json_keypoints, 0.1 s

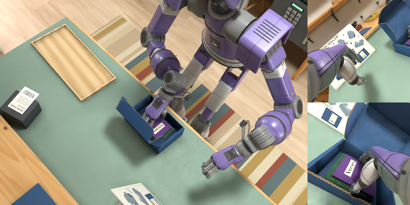R 395 24 780, 9 7 -99, 100 -2 9, 88, tips 15 -4 124, 21 99 126, 4 99 125, -13 98 122. L 419 336 907, 20 -7 -98, -92 33 -21, 52, tips 15 -13 124, 21 -80 125, 4 -80 125, -13 -81 121. Base. Camera 961 435 2167, -40 -30 -87, -70 71 7
{"right": {"points": [385.0, 15.7, 898.8, 341.5, 25.4, 774.9, 449.4, 23.1, 784.2], "thumb": [14.6, -4.4, 124.2], "index": [20.6, 98.8, 126.4], "middle": [3.9, 98.9, 125.4], "ring": [-12.7, 98.5, 121.8]}, "left": {"points": [394.9, 343.8, 1024.6, 385.4, 347.5, 899.7, 451.7, 323.6, 914.8], "thumb": [14.9, -13.4, 124.1], "index": [21.3, -80.4, 125.3], "middle": [4.0, -80.5, 124.8], "ring": [-12.8, -81.4, 121.3]}, "base": [0.0, 0.0, 0.000]}

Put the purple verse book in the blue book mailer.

{"right": {"points": [384.5, 15.7, 898.4, 342.0, 25.3, 774.4, 448.6, 23.1, 783.9], "thumb": [14.6, -3.4, 124.5], "index": [20.6, 99.5, 126.5], "middle": [3.9, 98.7, 125.4]}, "left": {"points": [394.6, 343.9, 1024.9, 385.1, 347.6, 900.0, 451.6, 323.7, 915.2], "thumb": [14.6, -12.6, 124.0], "index": [21.3, -80.6, 125.3], "ring": [-12.8, -81.3, 121.3]}}
